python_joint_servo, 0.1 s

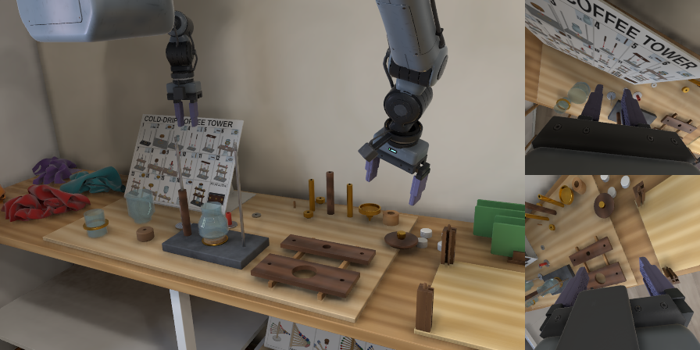R joints 0 84 -38 107 -35 -3 103, 360 -429 245, 27 28 -92, 0 -96 -29, 94. L joints 84 56 -112 110 -66 -12 -8, 398 299 287, -1 0 -100, 49 -87 0, 35. Torso joints 735. Base. Camera -488 -912 611, 66 67 -33, 70 -72 -7
right.servo_j([-0.001, 1.473, -0.666, 1.865, -0.617, -0.052, 1.790])
right.gripper.move(0.094)
left.servo_j([1.466, 0.973, -1.956, 1.926, -1.149, -0.208, -0.142])
left.gripper.move(0.035)
torso.move(0.735)
base.move(0.000, 0.000, 0.000)

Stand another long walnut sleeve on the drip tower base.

right.servo_j([0.147, 1.319, -0.861, 1.758, -0.475, -0.053, 1.650])
left.servo_j([1.461, 0.973, -1.950, 1.924, -1.152, -0.209, -0.144])
